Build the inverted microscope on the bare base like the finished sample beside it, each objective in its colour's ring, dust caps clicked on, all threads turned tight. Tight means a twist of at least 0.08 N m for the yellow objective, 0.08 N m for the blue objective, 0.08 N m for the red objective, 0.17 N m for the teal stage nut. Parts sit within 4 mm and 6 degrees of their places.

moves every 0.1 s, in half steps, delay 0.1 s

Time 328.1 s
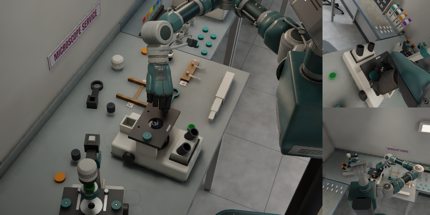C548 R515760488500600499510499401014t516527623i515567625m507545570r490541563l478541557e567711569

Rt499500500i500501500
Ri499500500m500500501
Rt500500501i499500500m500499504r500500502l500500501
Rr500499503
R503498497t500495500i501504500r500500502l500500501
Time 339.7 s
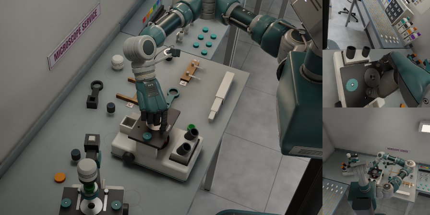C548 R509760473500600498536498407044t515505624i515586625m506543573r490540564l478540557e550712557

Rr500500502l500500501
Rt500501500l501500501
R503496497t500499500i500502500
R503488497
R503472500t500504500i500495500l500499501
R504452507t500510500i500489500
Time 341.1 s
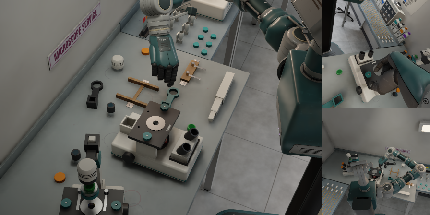C548 R518740499499600497524497403014t515525624i516564625m507543573r490540565l478539559e570705571

R537508598500514497500t499499501i499503501m500500501r500500501l500500501e596504533
R540522598500514497500t500501500i500499500
R538526597500514500500t500507499i500494499m500500499r500500498l500500499
R540536595500516500500t500501500i500501500m499500500r500500499l501500500
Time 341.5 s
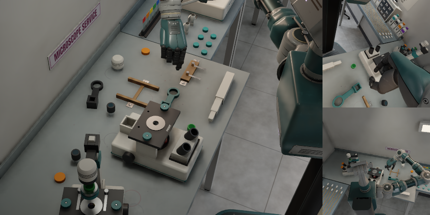C548 R526743520500600496514496401013t515526624i515565625m507543574r490540566l479539560e589706577

R538544591500518500500
R537552587499518499500m500500501r500500501
R535558582499518499500
R532566580500518500500
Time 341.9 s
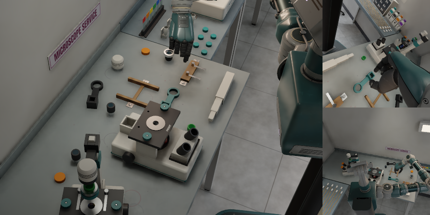C548 R533752539499600495501495400013t515527624i516566625m506543574r490540566l479539560e607708579

R529572574500518500500
R526578566499520499500
R520578555499518499500
R514574538500514500500
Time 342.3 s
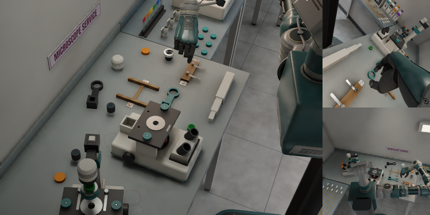C548 R539768554499600494488494401013t515527624i516566625m506543575r490540566l479539560e617707579

R508562521
R503544508
R501524501
R501510499
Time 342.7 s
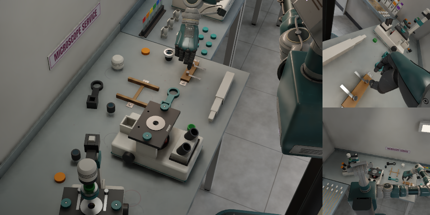C548 R540780559499600494484494401013t515527624i516566625m506543575r490540566l479539560e618708579

hold
hold
hold
R499508501
R497520506
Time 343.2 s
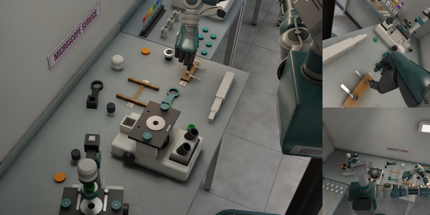C548 R540781559499600494484494401013t515527624i516566625m506543575r490540566l479539560e617708579

R497536506
R499544504t500503500i499498500
R501540501i500499500
R501528499t501507499i501494499m500500498r500500499l500500499
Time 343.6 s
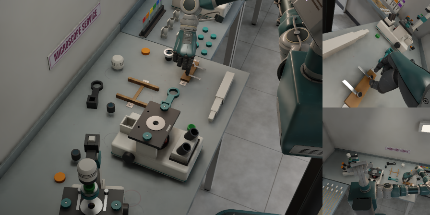C548 R540788560499600494484494401011t515528624i515565625m506543575r490540566l479539560e614709579

Rt500501500i500499500m499500500r499500500l499500500
Rt500504499i500495499m500500499r500500499l500500499
Rt499500500i499500500m500500501r500500501l500500501
R501500499t500503500i500497500
R501500499i500498501
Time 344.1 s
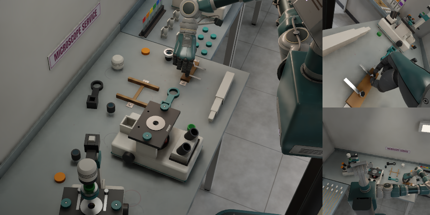C548 R540791560499600494484494401005t515532624i515561625m506543574r490540566l479539560e613709579

Rt500503501i500497501
R503498497t500503500i501496500l500500499
Rt500504500i501494500
Rt500504499i500495499r500500499
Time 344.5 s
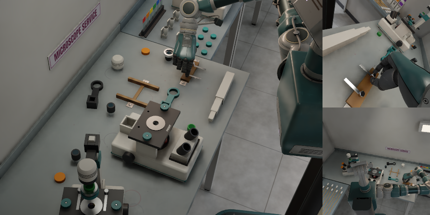C548 R540791560499600494484494401002t515534625i516559626m506543574r490540567l478539560e613709579

Rt501509497i501491496m500500498r500500498l501501498
Rt501514495i502486494m500500497r500500497l501500497
Rt502515495m500500497r500500497l501501497
Rm500500497r500500497
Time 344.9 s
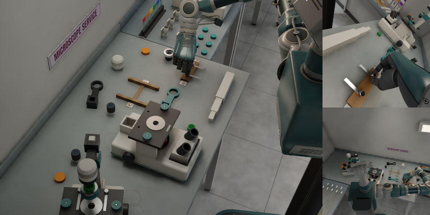C548 R540791560499600494484494401000t515536624i516557625m506543572r490540564l479539557e613709579

Ri503486495m500500497r500500497l500500498
Rm500500497r500500497l500500498
hold
R501492499i501486495m500500497r500501497l500501498
R501482499
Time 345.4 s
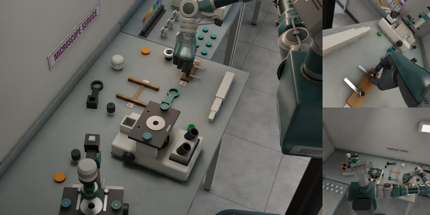C548 R539791560499600494484494401000t515536624i517557626m506544568r490540560l479540554e613709579

R501464496m500500497r500501497l500501498
R498442490
R489422479m500501497r500501498l500501498
R478408460
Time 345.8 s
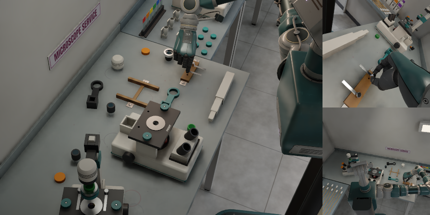C548 R539784560499600494484494401000t515536624i516557626m506544565r490541557l478541552e615708579

R469408440
R464414427501500499500r499501500
R459422421501502499500
R456426415
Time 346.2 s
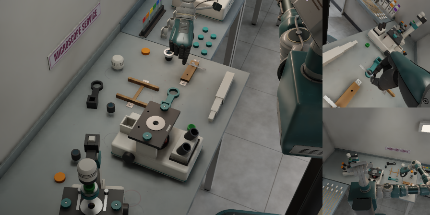C548 R533766549499600494484494401000t515536624i516557626m506545563r490542556l478542551e614708579

R455432411500502500500
R456438406500502500500
R458444405
R458446402500502500500
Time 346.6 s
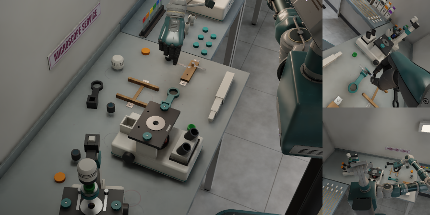C548 R524752532500600495482495402000t515536624i516557626m506545563r490543556l478542551e603709579

R456452401
R455458397500502500500
R454468394
R457476391500504500500
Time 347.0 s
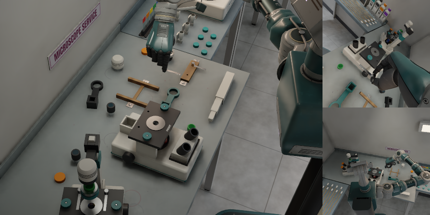C548 R514742512500600495481495402000t515536624i516557626m506545563r490543556l478542551e585710576

R457488391
R457500391
R459518392500502500500
R462536398
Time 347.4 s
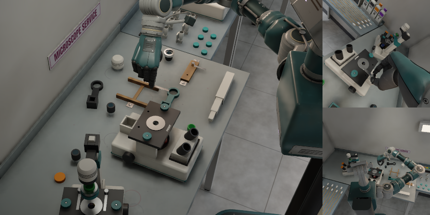C548 R504739490501600495480495402000t515536624i516557626m506545563r490543556l478542551e566710569

R469552413500502500500
R477562437
R489558462e480462486
R497542483e494454497
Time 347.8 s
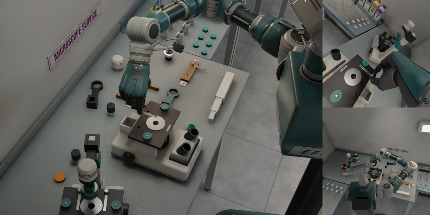C548 R497749472502600495479496402000t515536624i516557626m506545563r490543556l478542551e552714559

R498522496500502503500t503515495e502472504
Re501504501
hold
hold
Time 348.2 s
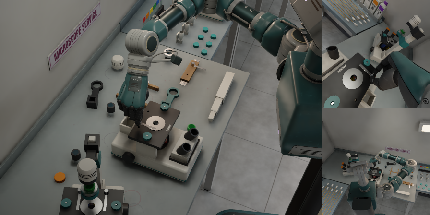C548 R496755470501600495478495402000t516536624i516557626m506545563r490543556l478542551e551708558

hold
R503500497500498503500
R503504497502496504500
R503508497502496504500
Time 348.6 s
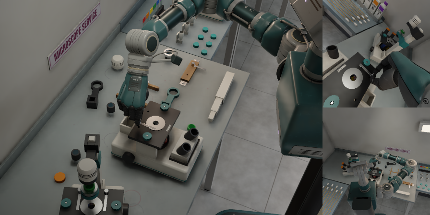C548 R496756470499600495479495402000t516536624i516557626m506545563r490543556l478542551e551708559

R503510497
R501510499500498500500
R501506499
R501504499
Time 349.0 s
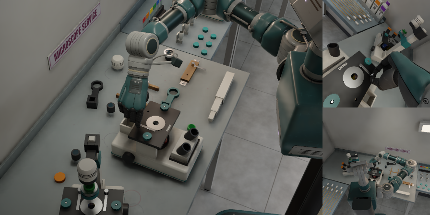C548 R496758470499600496481495402000t516536624i516557626m506545563r490543556l478542551e551709559

R503504497
R503506497
R501508499
R501510499
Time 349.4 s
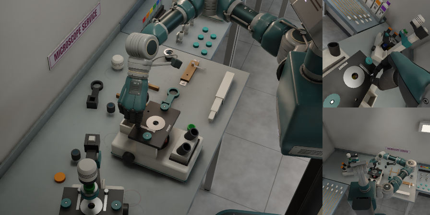C548 R496759470499600496481495402000t516536624i516557626m506545563r490543556l478542551e551709558

R501510499
hold
R503500497
hold
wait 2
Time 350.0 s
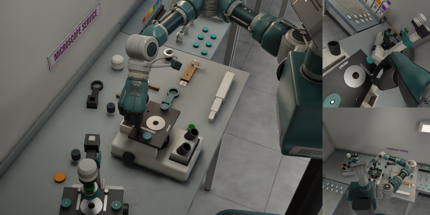C548 R496760470499600496481495402000t516536624i516557626m506545563r490543556l478542551e551710558

R501500499
hold
Rt502513496i502488496
Rt501506498i501494498
Rt500499500i500501500
Rt500499500
Rt500498500i500501500
Rt500498500i500502500
Rt500496500i499504500
Rt500494500i499506499m500499505r500500503l500498504
Rt499493500i499504499m500499504r500499504l500499503
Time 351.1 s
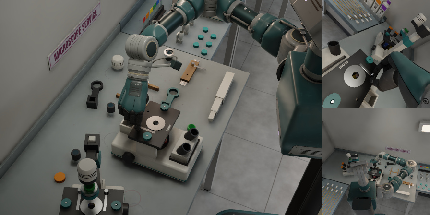C548 R496760470499600496481496402005t516533624i516561626m506545563r490543556l478542551e551710558

Ri500502500m500499507r500498507l501498505
Rt500496500m500500505l501499503
Rm500500505r500501503
Rt500498501r500500502l500500502
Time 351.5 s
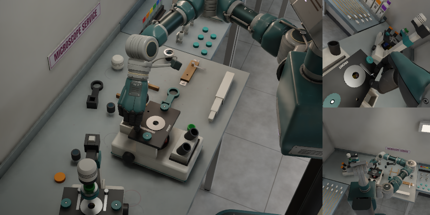C548 R496760470499600496481496402012t515528624i515565625m507543570r490541563l478539556e551710558

Rm500500502r500500502
Rm500500502l500500502
Rt500498501i500501500r500499501
R503492497l501500501
R501482499t500497500l501500501
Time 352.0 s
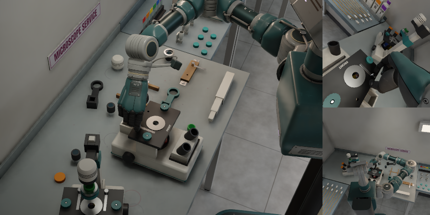C548 R496760470499600496481496402012t515527625i515565626m507543574r490540566l478539559e551710558

R503460500t500499500i500501500
R506440508t500501499
R516424529
R527422556t500502500
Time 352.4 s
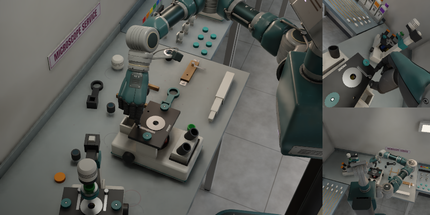C548 R497751471499600496481495402014t515526625i515566626m507543574r490540566l479539559e552708559

R538432580t500501500e566476546
R542450592e575488549
R545468601e583500548
R545482603500498500500e588504544
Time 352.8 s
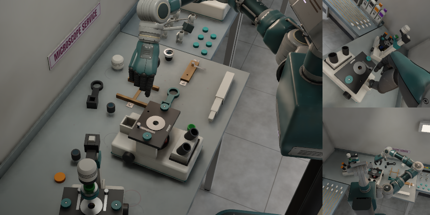C548 R504738488498600495481495402013t515527624i515566626m507543574r490540566l479539559e564704567

R550498605e596508541
R550504605
R548512603
R548520603501498499500
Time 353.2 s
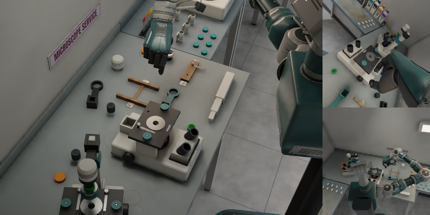C548 R514738510498600495482495402013t515527624i515566626m507543574r490540566l479539559e583705576

R548526600
R548532600
R548538598499500499500
R548542595
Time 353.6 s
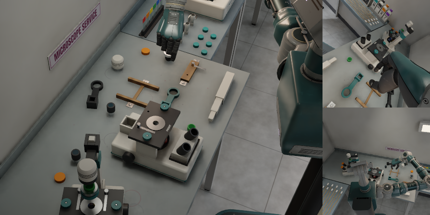C548 R524744532498600495482495402013t515527624i515566626m507543574r490540566l479539559e601707579

R549548593500498500500
R549552591
R549556588
R548560583
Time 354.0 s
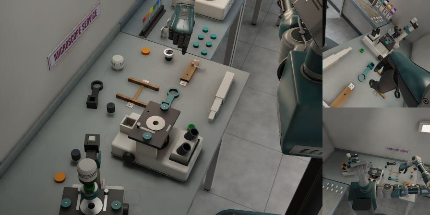C548 R534754551498600494483494402013t515527624i515566626m507543574r490540566l479539559e615707579

R545568578499500499500e527502498
R542576572e516504498
R533576558500498500500e504504501
R524572539e494502503
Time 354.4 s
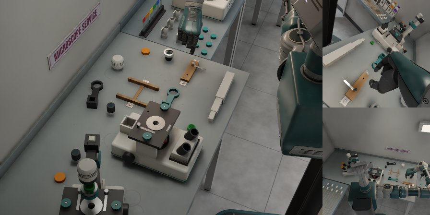C548 R543769567499600493483493402013t515527624i515566626m507543574r490540566l479539559e622707578

R513558518e489502503
R507540507e489502503
R503520500e492502503
Re496502502
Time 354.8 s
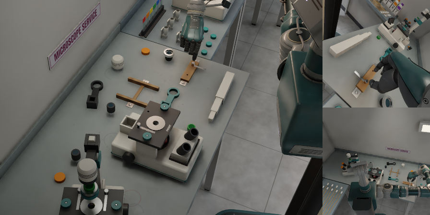C548 R546780572499600494484494401013t515527624i515566626m507543574r490540566l479539559e621708578

hold
R501498499
hold
R501506501
R500516506
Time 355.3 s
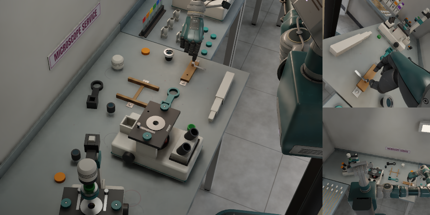C548 R546780572499600494484494401013t515527624i515566626m507543574r490540566l479539559e620708578

R500532506
R499544504t500501500i500499500
R500542503
R501532501t500505499i500494499m500500499
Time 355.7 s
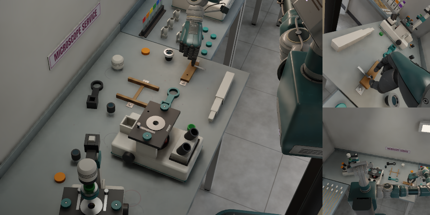C548 R545788573499600494484494401012t515527624i516566626m507543574r490540566l479539559e618708579

R503516497t500503500i500496500m499500500
Rt500503499i500497499
Rt500508498i501493498m500500498r500501498l500500498
R501500499t501512497i502489497m500500497r500500497
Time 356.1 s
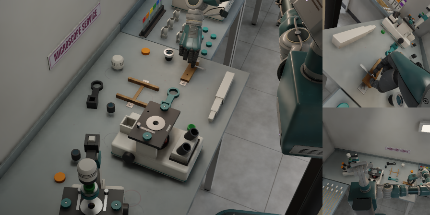C548 R546791573499600494484494401006t515531624i516561625m506543574r490540566l479539559e616709579

Rt501509498i501492498m500500497r500500497l501500497
Rt501509497i501491497m500500497r500500497
Rm500500497r500500497l501501498
Rt501510497i502490496m500500497r500500497l500500498
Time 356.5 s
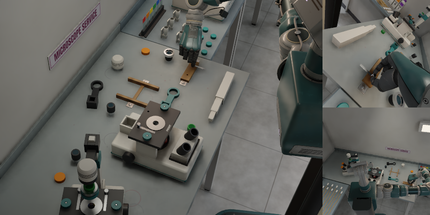C548 R546791573499600494484494401000t515536623i516558624m506543570r490540562l479539556e616709579

Rm500500497r500500497l500500498
Rm500500497l500500498
Rm500500497r500501497l500501498
R501492499
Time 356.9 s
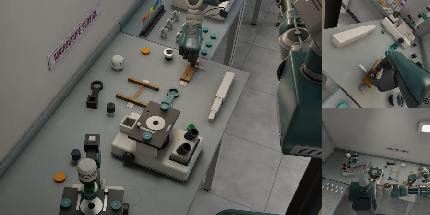C548 R546791573499600494484494401000t515535623i517557624m506544566r490540559l479540553e616709579

R501480499m500501498l500501498
R500460494
R497438489m500501498r500501499l500501499
R488420475
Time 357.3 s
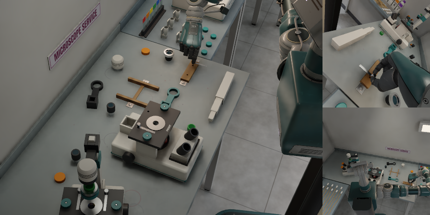C548 R545786573499600494484494401000t515535623i517557624m506545564r490541557l478541551e617708579

R479410458501500499500
R470410441i501491497r499502499
R465414429
R462422420500502500500
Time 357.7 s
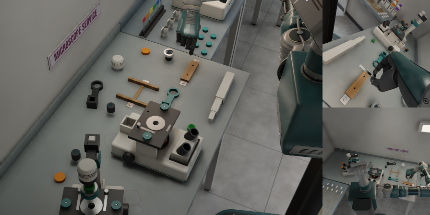C548 R540768564499600495484495401001t515535623i517557624m506545563r490543556l478542551e620707578

R459430415
R458434411
R459438409
R459444406500502500500
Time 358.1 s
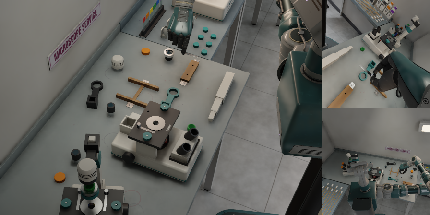C548 R531754547499600495483495402000t515536623i517557624m506545563r489543556l478542551e614708579

R458450405
R458456402499502501500
R457460399499502501500
R459468395
